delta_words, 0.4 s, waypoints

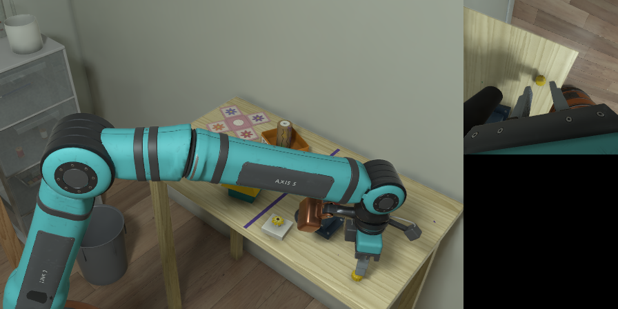R 276 846 681, 0 100 0, -17 0 -98, 35. Camera 902, 0 62 78, 100 1 0

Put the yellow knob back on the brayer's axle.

R right 1 down 42 tipaway 0
